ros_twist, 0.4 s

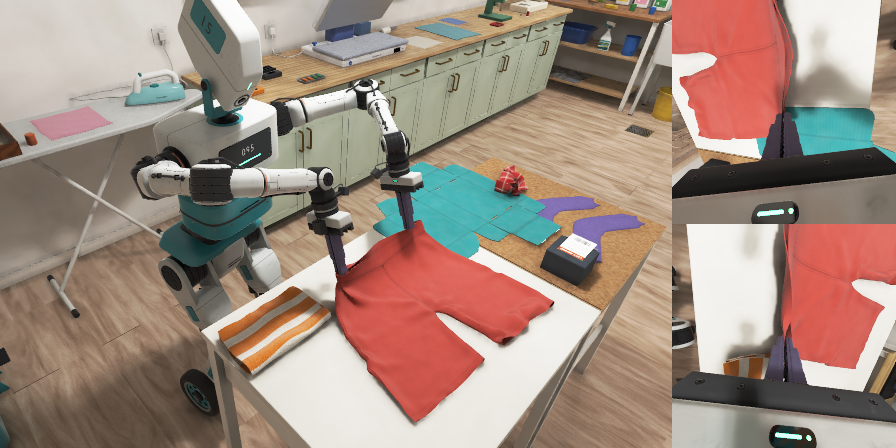R 495 -29 254, 35 -6 -94, 92 -17 35, 3. L 548 266 257, 35 -6 -93, -92 16 -36, 2. Base. Camera 1011 -835 1099, -45 67 -59, 82 57 3

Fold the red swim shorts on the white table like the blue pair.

right_twist: {linear: {x: -0.073, y: 0.016, z: -0.085}, angular: {x: -0.02, y: -0.10, z: 0.00}}
right_gripper: {position: 0.003}
left_twist: {linear: {x: -0.068, y: 0.015, z: -0.073}, angular: {x: -0.02, y: -0.09, z: 0.00}}
left_gripper: {position: 0.003}
cmd_vel: {linear: {x: 0.000, y: 0.000}, angular: {z: 0.000}}
